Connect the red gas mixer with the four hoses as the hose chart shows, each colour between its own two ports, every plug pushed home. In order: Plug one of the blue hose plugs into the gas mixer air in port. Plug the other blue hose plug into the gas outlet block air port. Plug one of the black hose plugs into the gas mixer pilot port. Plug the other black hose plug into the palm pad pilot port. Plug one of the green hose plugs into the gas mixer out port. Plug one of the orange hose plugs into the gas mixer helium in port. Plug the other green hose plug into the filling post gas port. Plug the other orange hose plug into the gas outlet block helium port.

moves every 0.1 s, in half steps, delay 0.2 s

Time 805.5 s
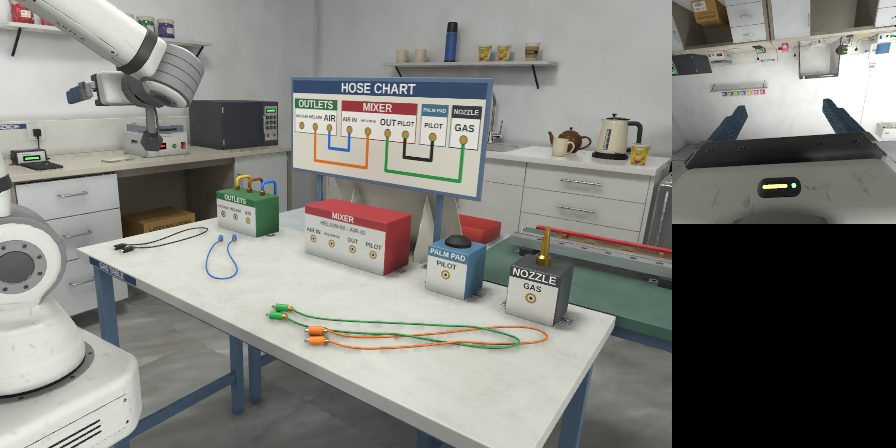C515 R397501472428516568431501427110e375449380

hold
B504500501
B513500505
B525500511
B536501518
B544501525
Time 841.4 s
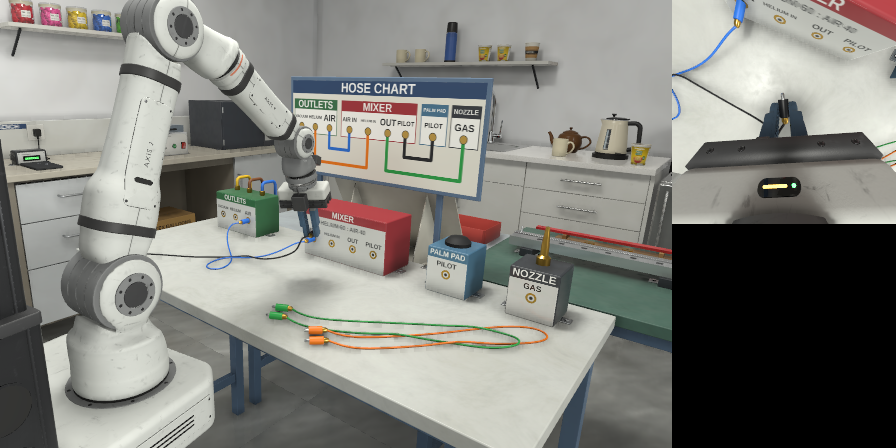C515 R488580529517596524595491469014e431473452

R581554495513538503500
R569548511510526502500
R549538522506514501500
R530526524
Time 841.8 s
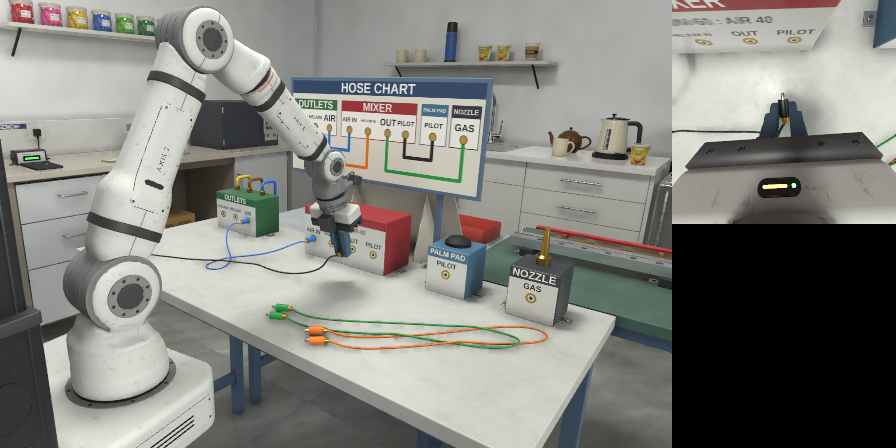C515 R506590526521594526581498441014e441477456

R515512516
R508504509
R503502503
hold
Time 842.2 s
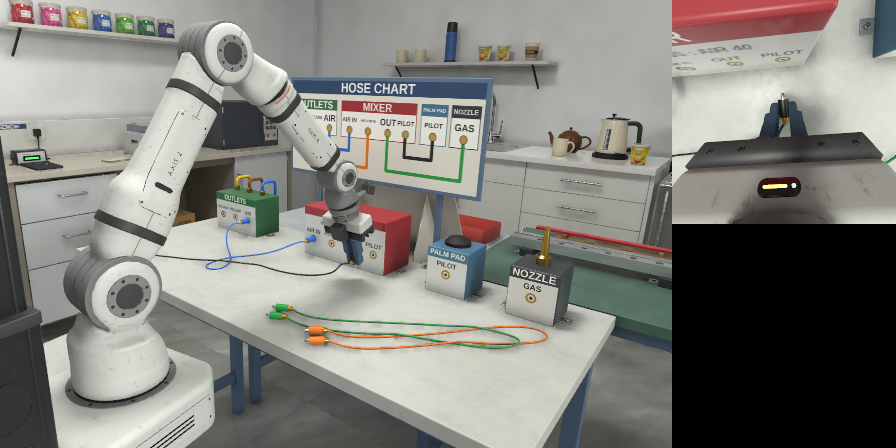C515 R512595530522594526578500437014e448481462

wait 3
R501500502
R507500505
R517500514
R525498524
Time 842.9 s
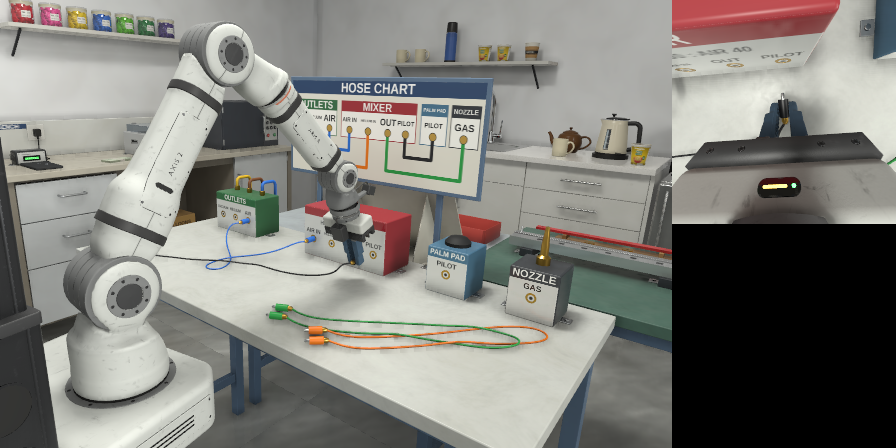C515 R512595530522594526578500438014e448482463

R527500527
R525500524
R519500520
R515498519
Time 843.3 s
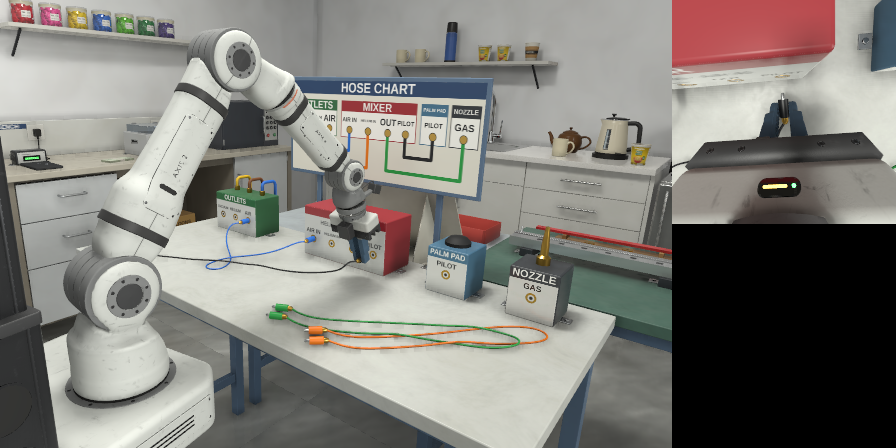C515 R516595534521594526578500438014e451484465

R514498517
R513498515
R514500517
R516500520
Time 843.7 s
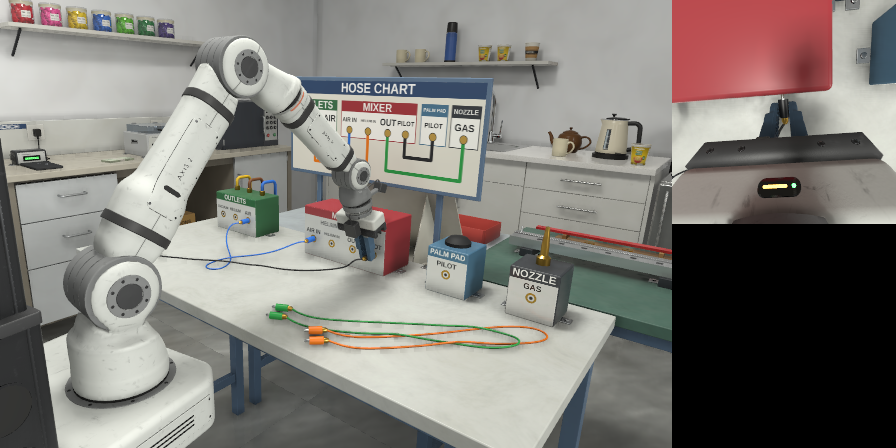C515 R519595538521594526578499437014e454487468

R515500519
R514500517
hold
R510500512
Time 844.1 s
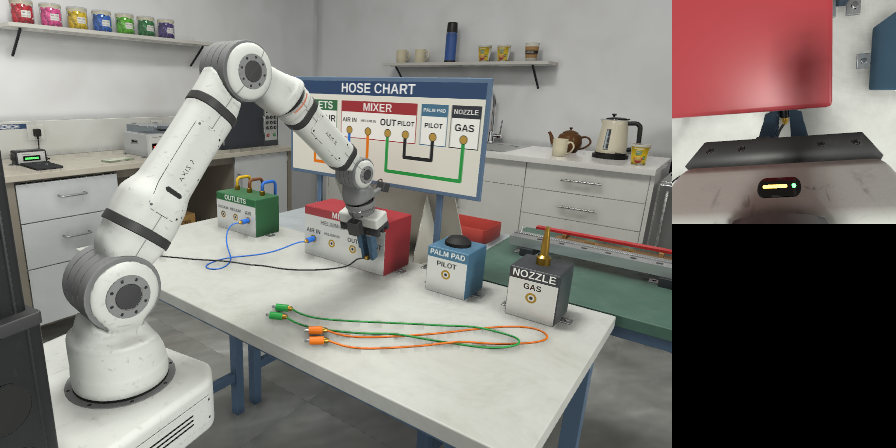C515 R521595539520595525578500438014e455488469

R508500509
R504500505
R500500500
R497500497503500497500
hold
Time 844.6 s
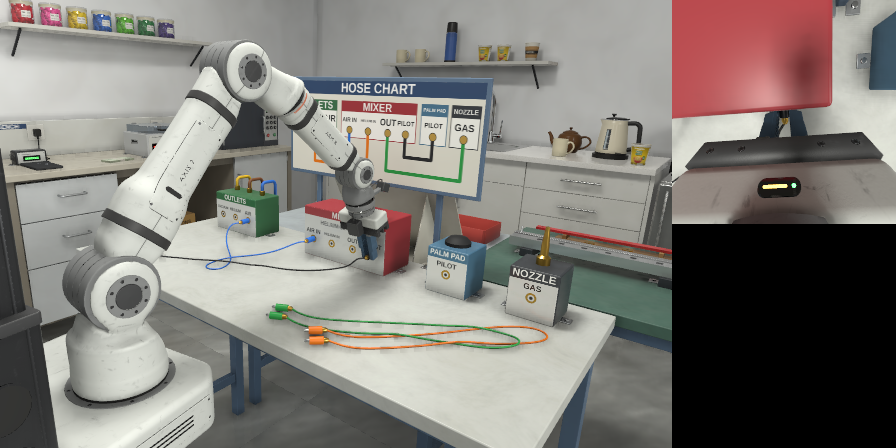C515 R521595539521594525578500437014e455488469

hold
hold
R497500497498500501516
hold
hold
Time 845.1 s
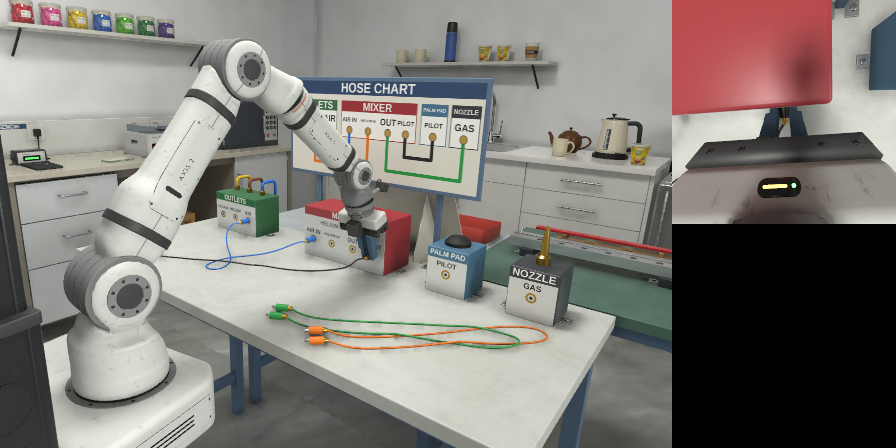C515 R521595539522594527578500437014e454487469

R497500497500500500500
hold
hold
hold
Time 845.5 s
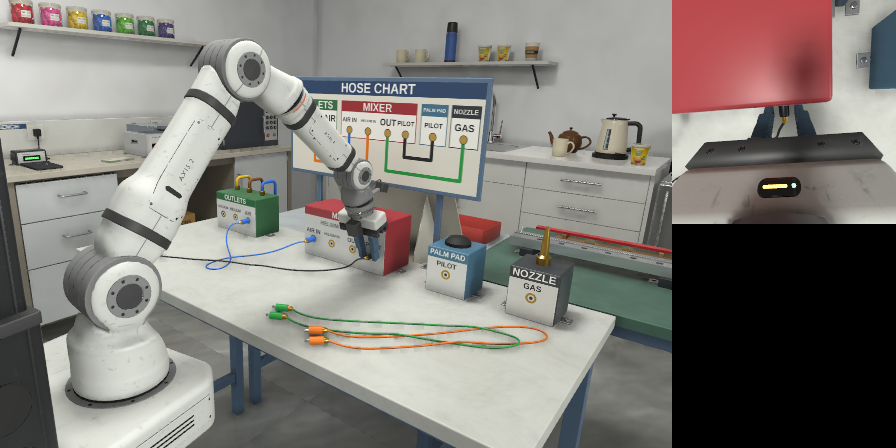C515 R520595539522594526578500437030e454487469

hold
R499496498
R497492497
R495480494
R488470492500498500500
R472458492500494500500
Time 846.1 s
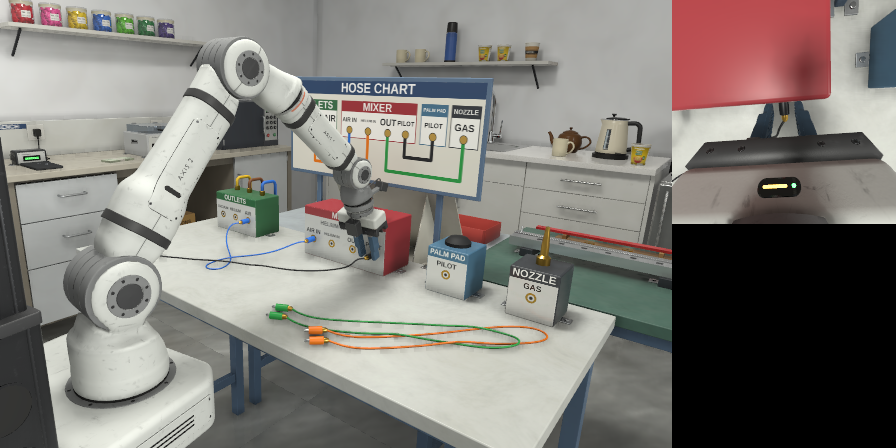C515 R520594538522594526578500437030e454487468

R452456495500486497500
R424466505499474496500
R399482516498464494500
R378494522496458493500
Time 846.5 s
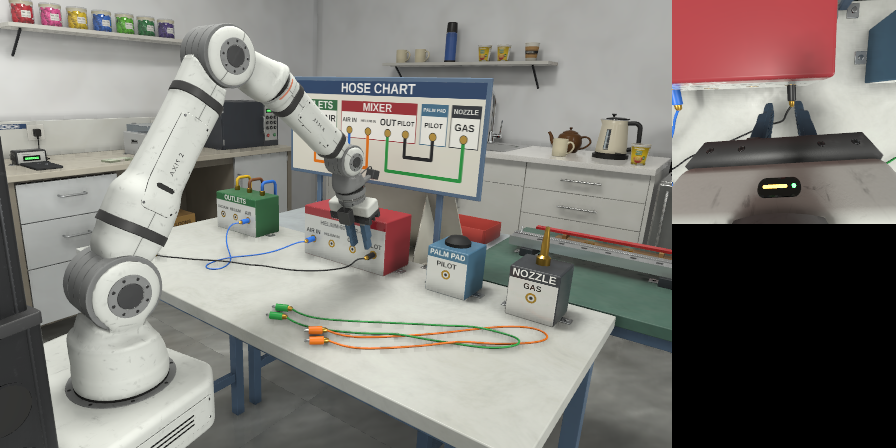C515 R513586537521594528582499443030e448482464

R368500525497454490500
R364502526498452488500
R364504529500450490500
R364504529500450490500
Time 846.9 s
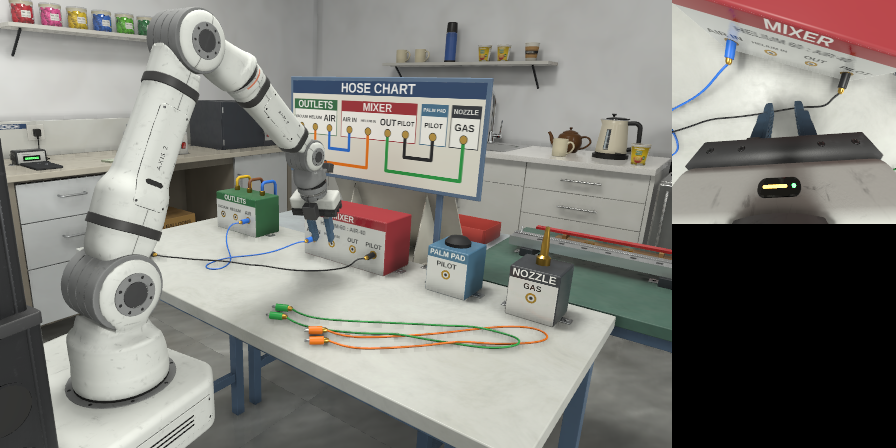C515 R488585542518593532595492470030e437477460

R364504529498450491500
R362504528498450494500
R362504528497450497500
R359504527494448502500
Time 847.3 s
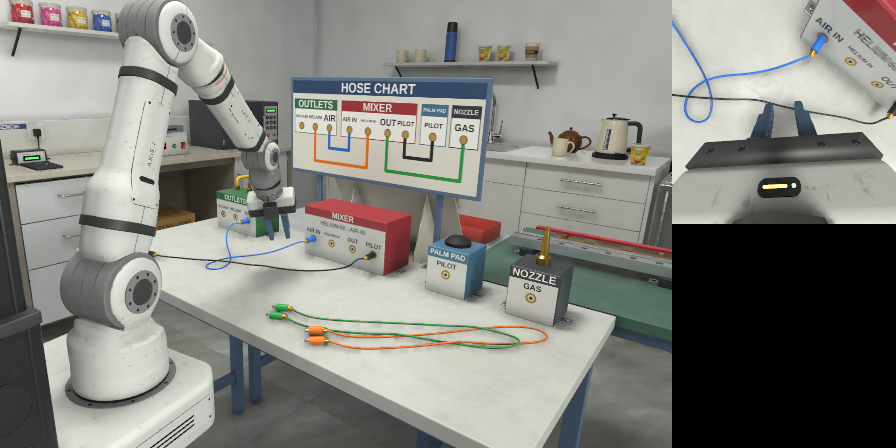C515 R461586547513592536599484504030e427474458

R358504526492448506500
R357504527490446510500
R357504524492446512500
R355504525494446515500
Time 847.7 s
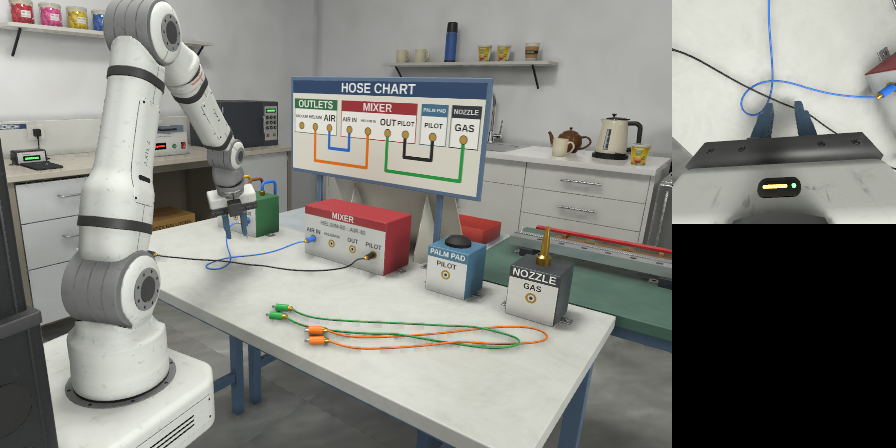C515 R432587552499594535591486539030e420474460

R357504524498446517500
R360504524501448517500
R367508524503450516500
R385518524501460514500
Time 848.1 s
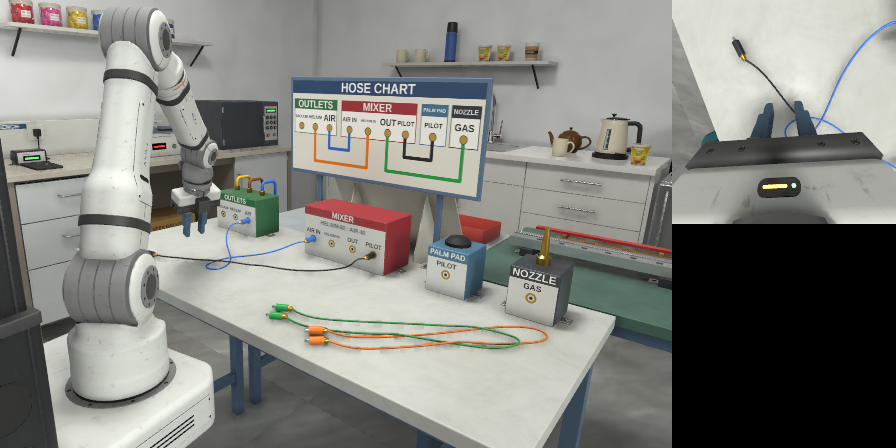C515 R404588557479594527571495570030e415476466

R410528522503470513500
R440532518502482509500
R463530512
R484522508501498502500
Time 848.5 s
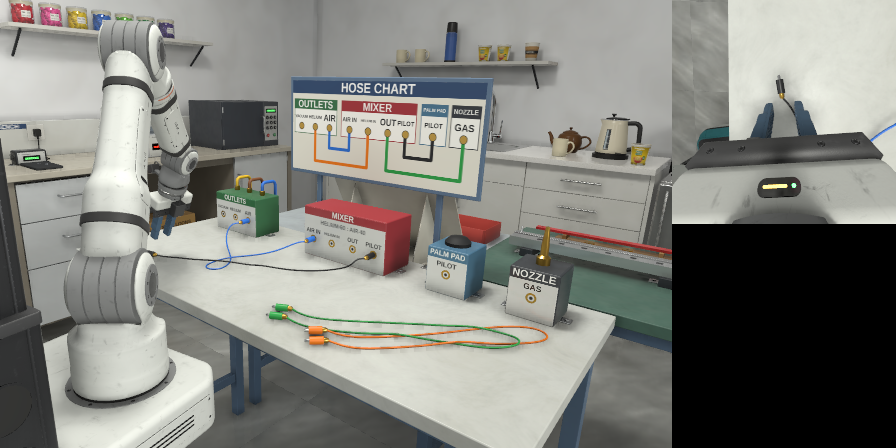C515 R382592561465591521551499586030e410481474

R494512505
hold
hold
hold
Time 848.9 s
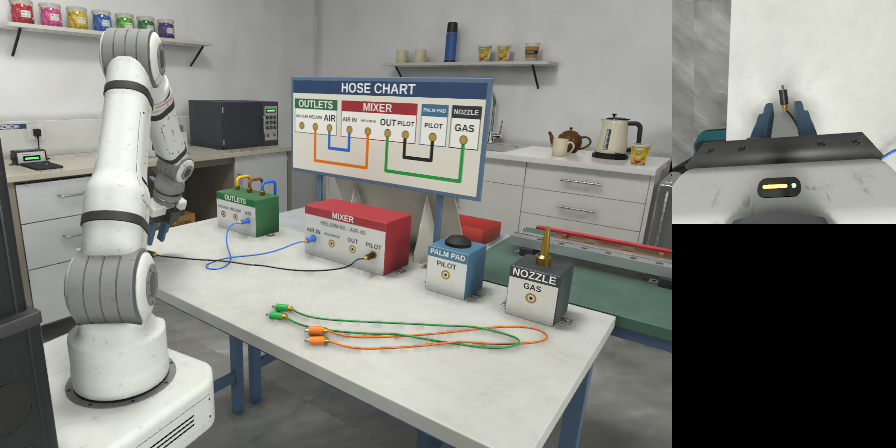C515 R379596562464591521549499587030e408483479

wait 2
R500502500
R497506500
R494516502500498500500
R491524505501496502500
R489530506501494502500
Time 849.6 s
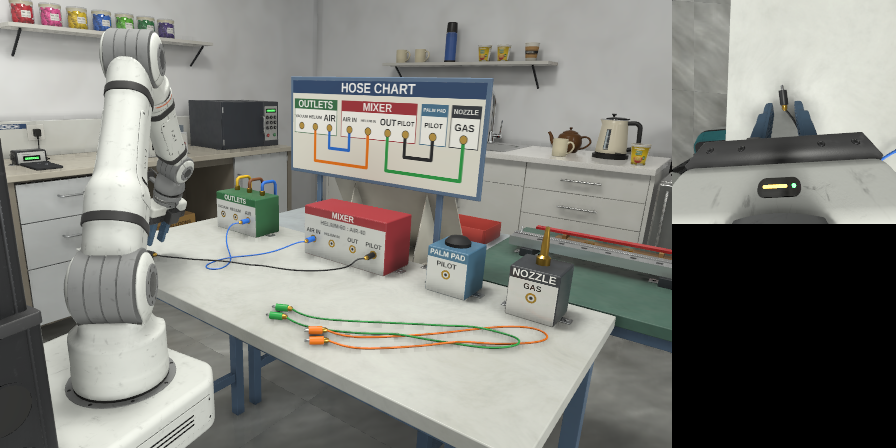C515 R379596562464591521549499587030e408483479

R488532505
R488530505
R490524503
R494514502
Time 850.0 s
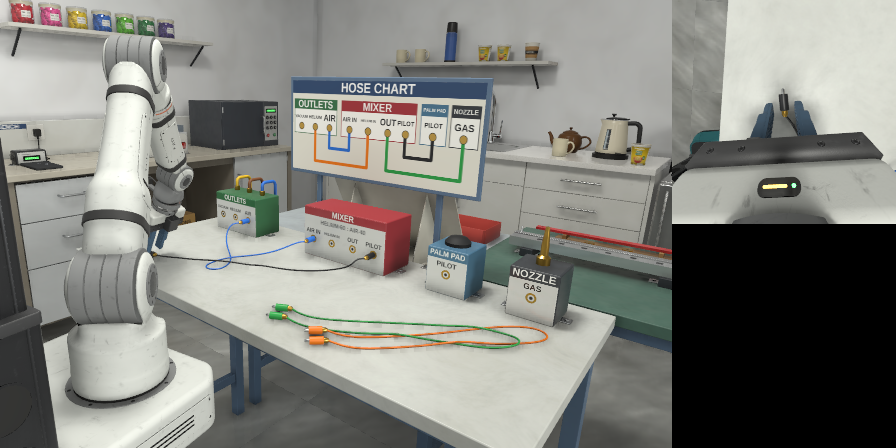C515 R377602563463591520546499589030e407486483

R497506503
hold
hold
R500500500500500500470
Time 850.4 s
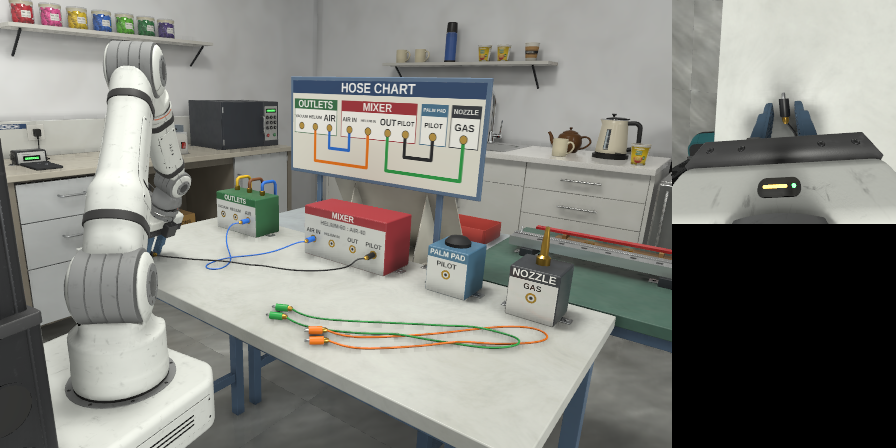C515 R375605564463591520546499589030e406488486

hold
hold
hold
hold
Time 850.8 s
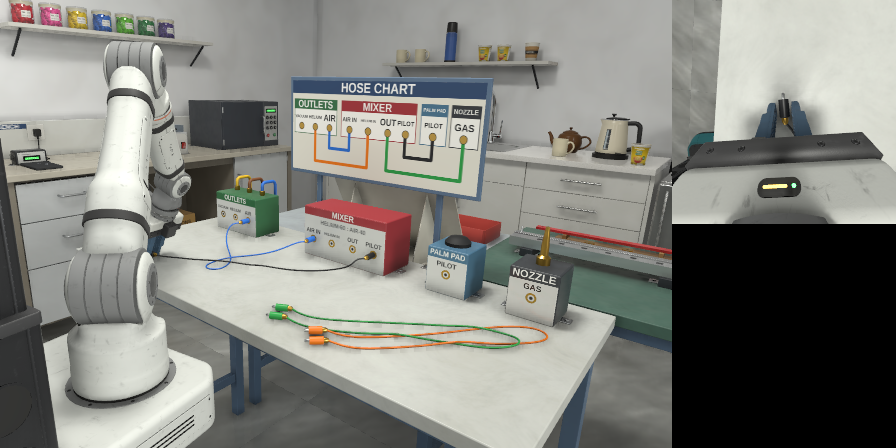C515 R375606564463591520546499589017e406488486

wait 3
R500496500
R502492499
R503478497
R511462494499502498500
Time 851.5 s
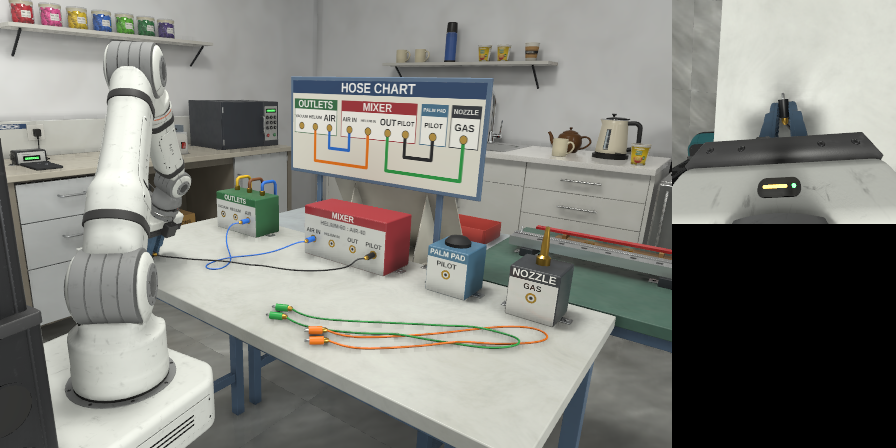C515 R375605564463591520546499589013e406488486

R525440490496508498500
R543424480496512498500
R565416472495518497500
R583420463495524494500
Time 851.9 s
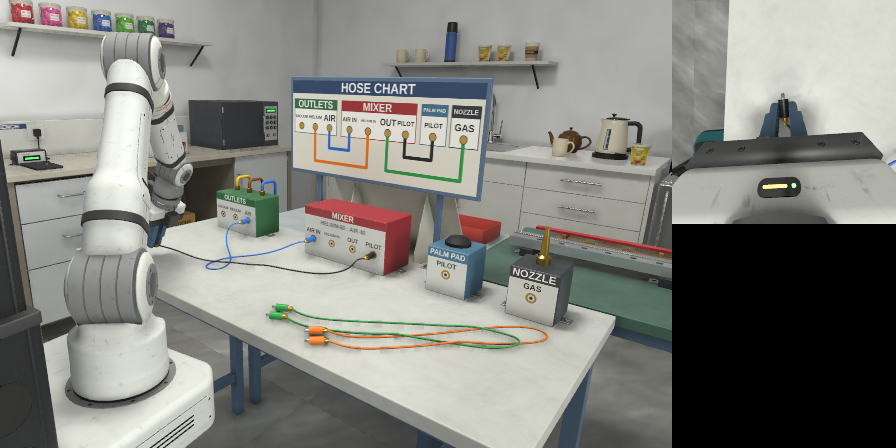C515 R379596563464591520549500587013e407485481

R599436457494530489500
R611456453495534488500
R622476450496538485500
R627490447497540484500
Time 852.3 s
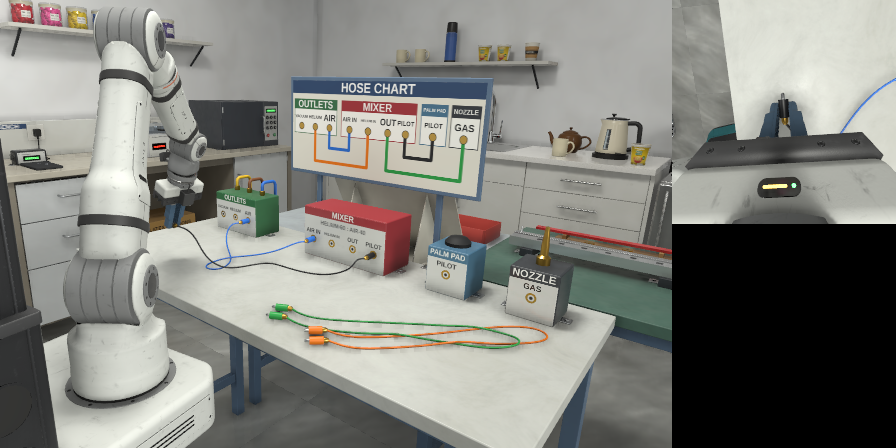C515 R396582555472593523564500577013e412476466

R632498446500540482500
R633500445503542482500
R633498445504542483500
R633498445506542485500
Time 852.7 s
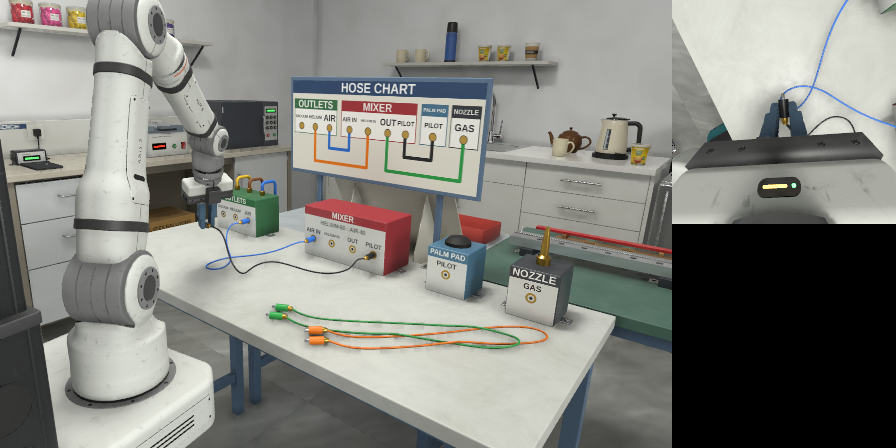C515 R422579545489595528582493557013e417472453

R633498445509542485500
R633498445510542487500
R632498443508540491500
R629498443507538496500
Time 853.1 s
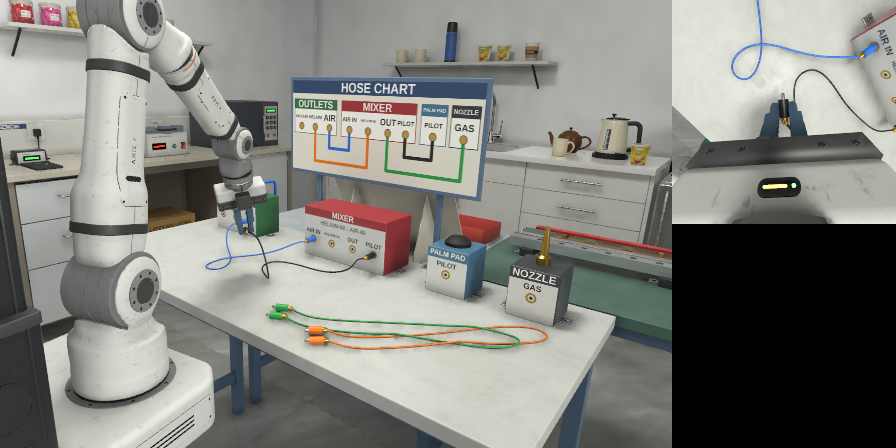C515 R448579534507594534594482530013e419470443

R629500443506538501500
R628498442505538506500
R629500443505538509500
R629500443503536510500
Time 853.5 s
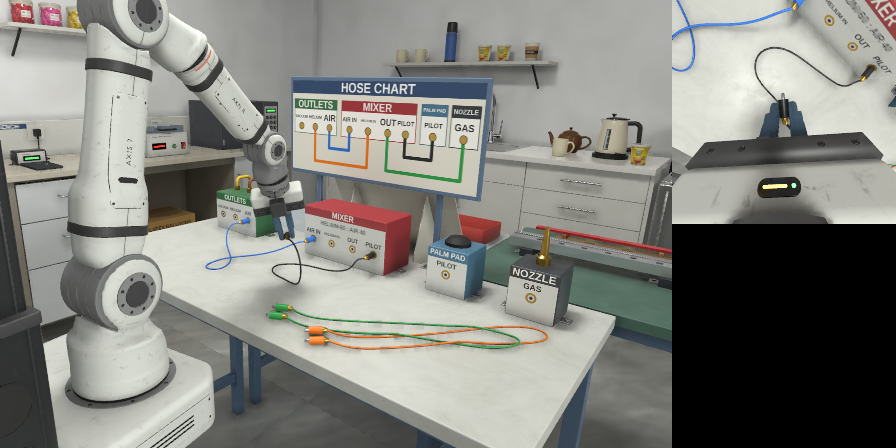C515 R474578522517592535598481504013e421469439

R628500442503536510500
R628498442505538509500
R628500442505538509500
R626504443505536509500
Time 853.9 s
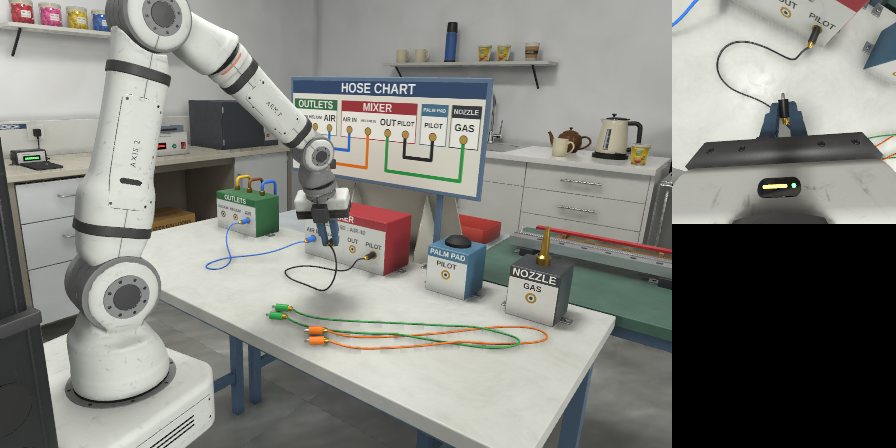C515 R500578511518592534597489478013e429471441

R626514446506536508500
R620528448507534505500
R613544454507532502500
R601556466507528499500
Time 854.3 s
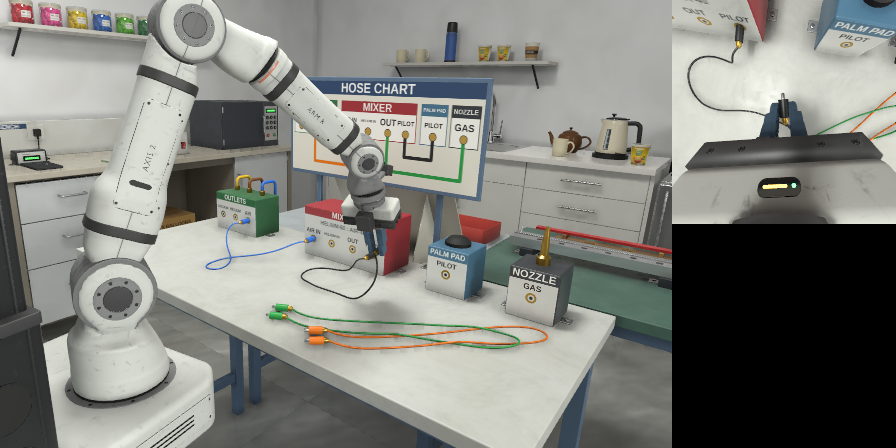C515 R525579499521592533589497454013e442474443

R587558486506522498500
R572552506504514499500
R551540521502508499500
R532528523
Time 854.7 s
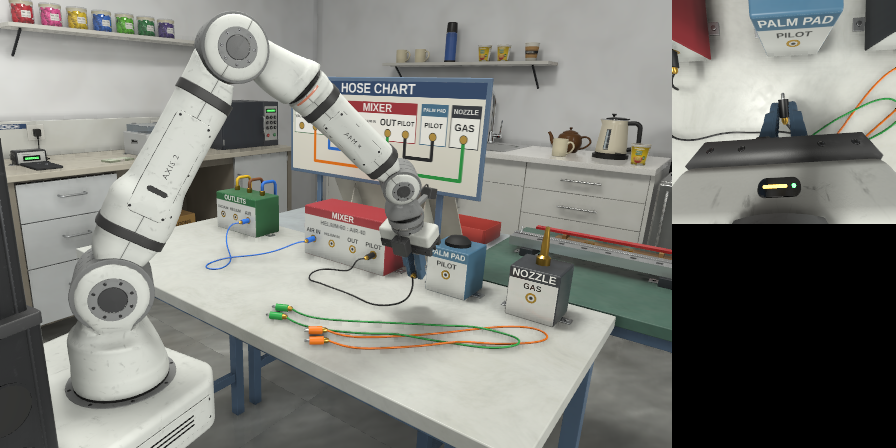C515 R544590494526591533579499439013e458481445

R517514517
R508506509
R503502503
hold
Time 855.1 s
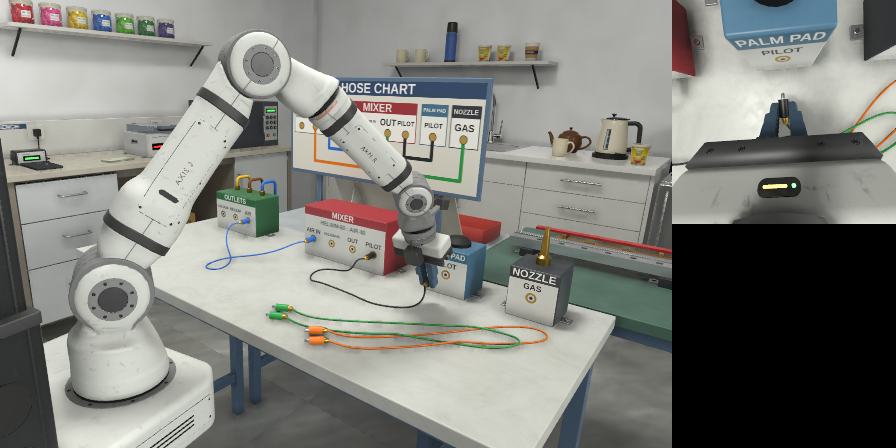C515 R550595498527591532578499437013e466486449

hold
hold
R500500500
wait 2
R503500503
R507500505
R517498514
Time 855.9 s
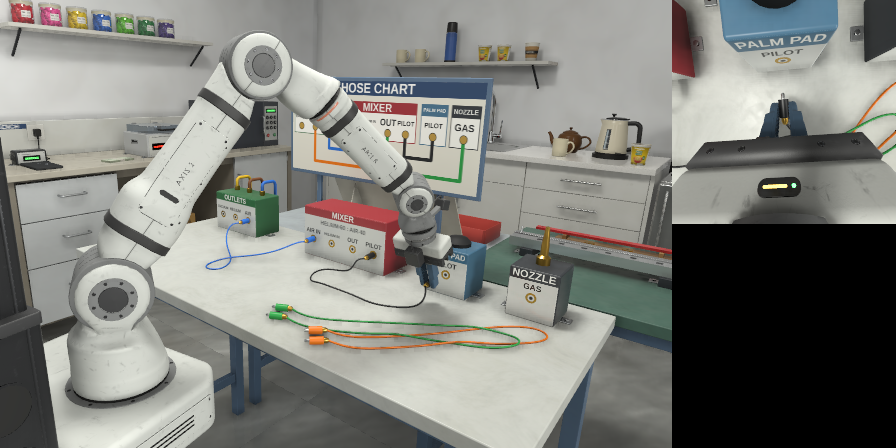C515 R550595498527591532578499437013e466486449

R525498524
R528498528
R527500527503500500500
R522498523
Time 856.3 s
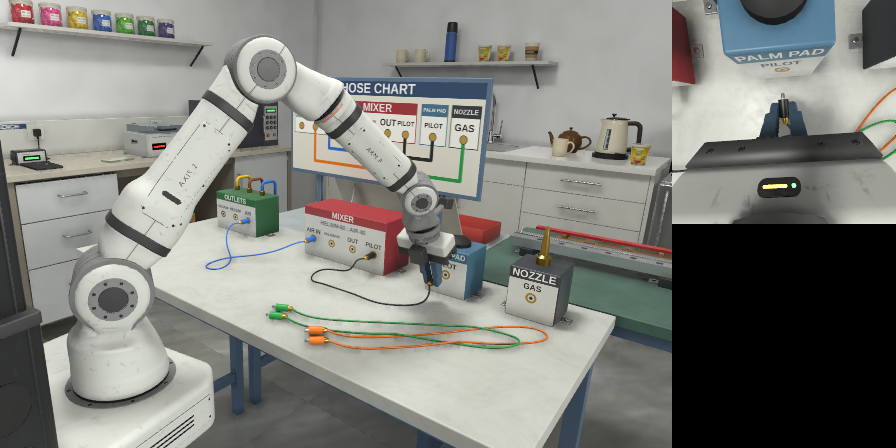C515 R553595501527591532578499437013e468488451

R516498520
R512500518
R513500515
R514500517
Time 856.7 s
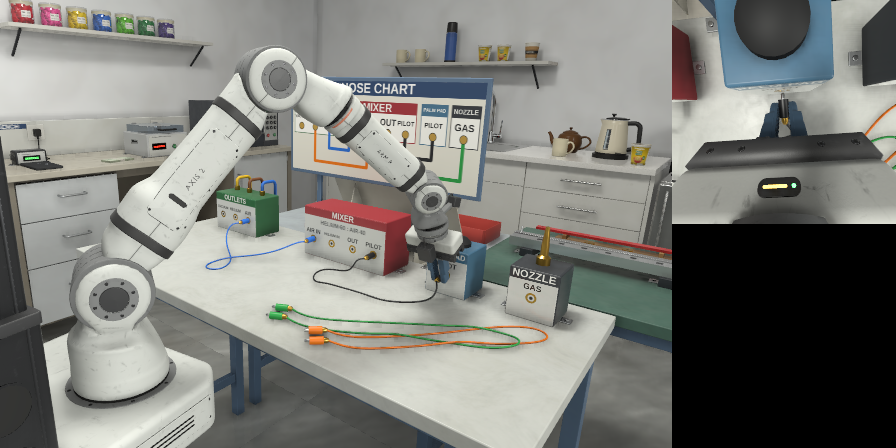C515 R558595506527590533578500437013e471491453

R516500520
R515500519
R514500514
hold
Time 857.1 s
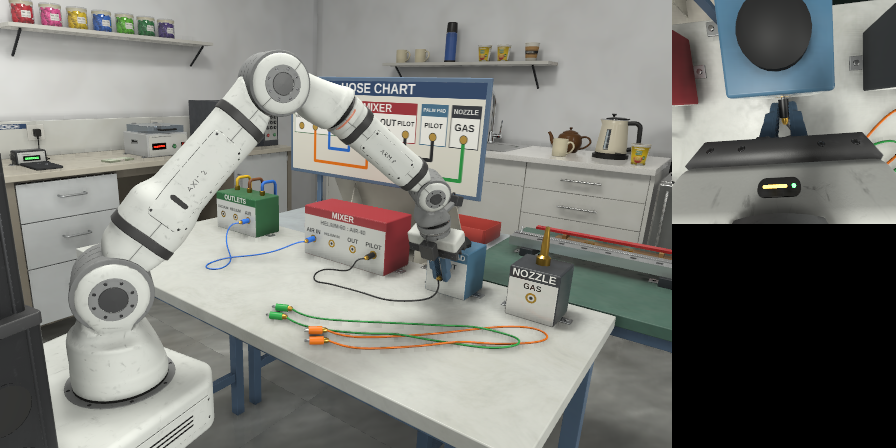C515 R559595508526591532578500437013e473493455

hold
R509500508
R505500503
R503500500
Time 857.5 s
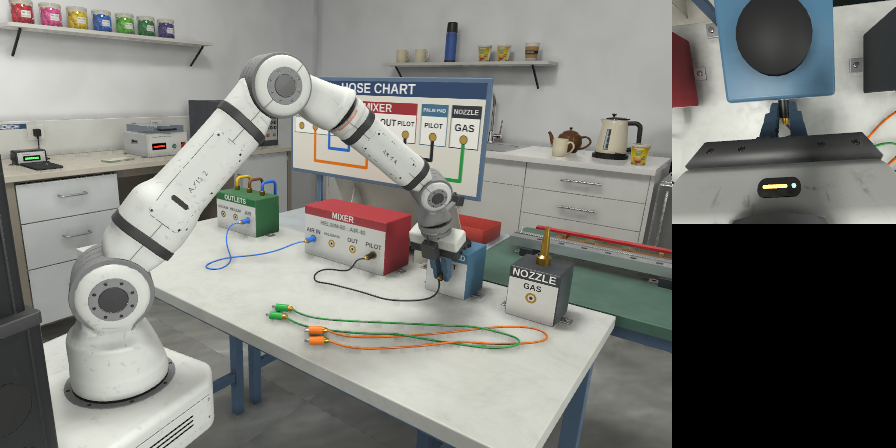C515 R559595508525591532578500438013e473493455

R499500496
hold
hold
hold
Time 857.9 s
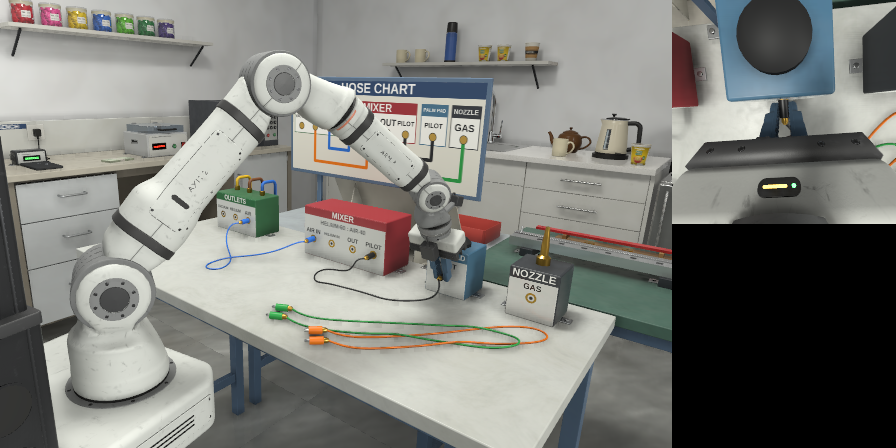C515 R559595508527590534578500438013e473493454

R499498496500502500517
hold
hold
R499500498
hold
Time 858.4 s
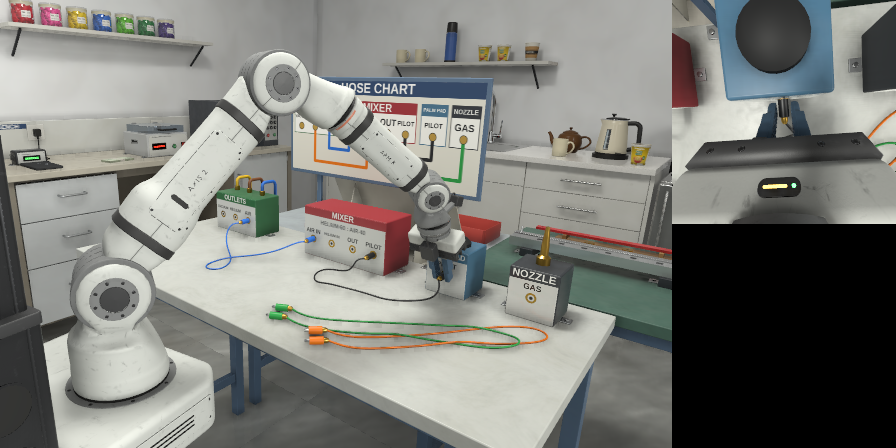C515 R559595507527590534578500437024e472492454

hold
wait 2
R500498500
R499494498
R495482494
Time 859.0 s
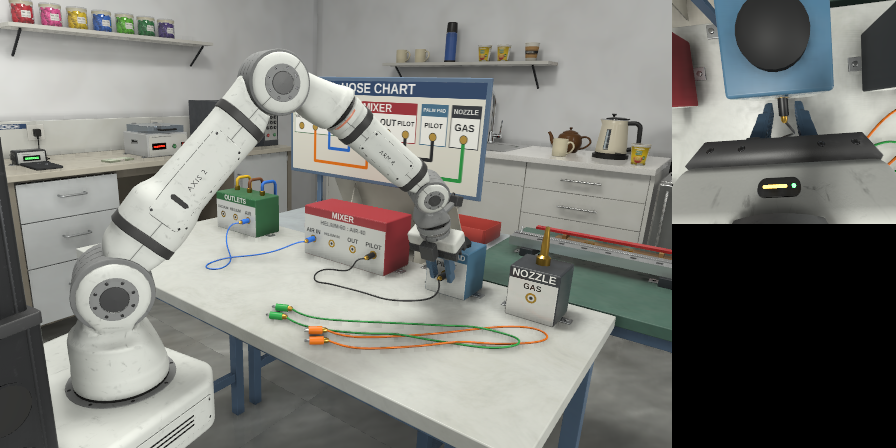C515 R559595507527590533578500437030e472492454

R487470487499498498500
R478458482496492495500
R468458480492486494500
R454468478488474489500
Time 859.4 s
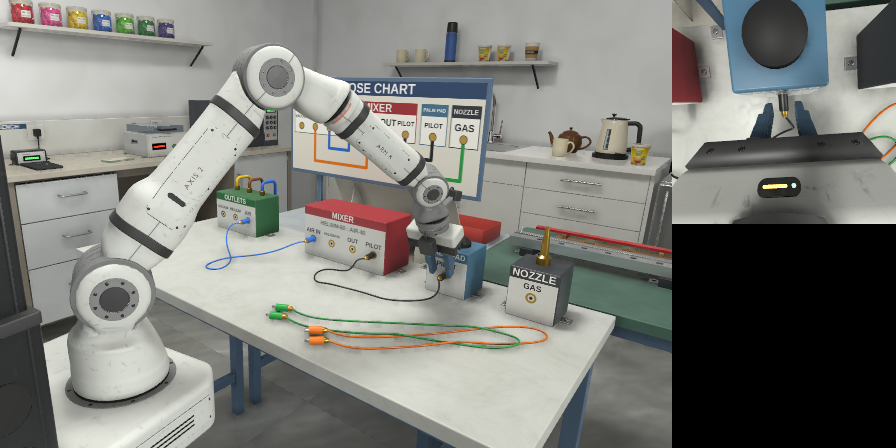C515 R557591506527590533578499438030e470490453

R444482479483464486500
R434492479479454481500
R432498480476450481500
R429502480475448479500
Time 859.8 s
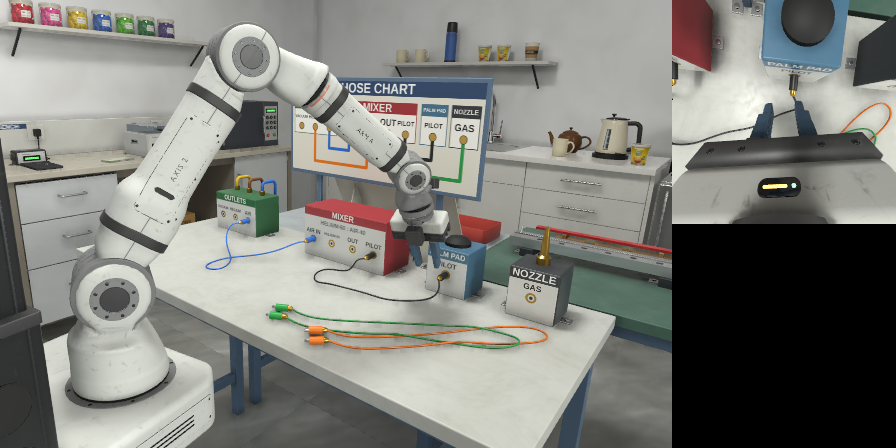C515 R548585501529591530588487455030e461483449

R429502480474448480500
R429502480475448482500
R428502481475448485500
R428504481476448489500
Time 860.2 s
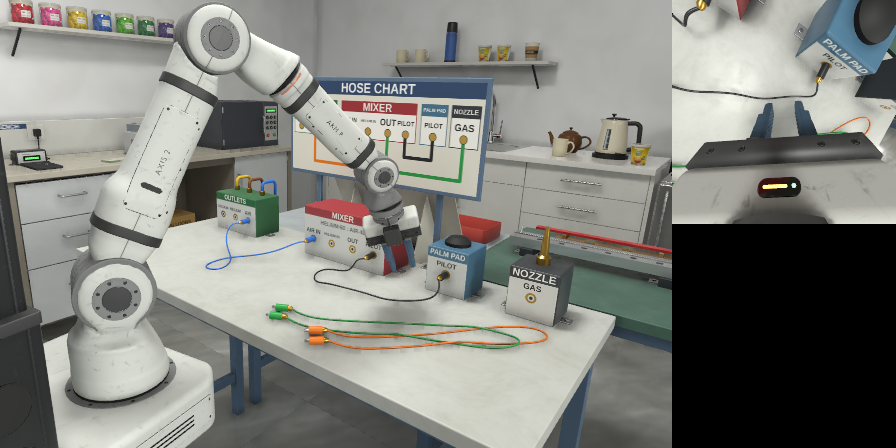C515 R533585497532591526595469493030e450478446

R428504481475448495500
R431504482477448503500
R429504483479446512500
R428504484481446521500
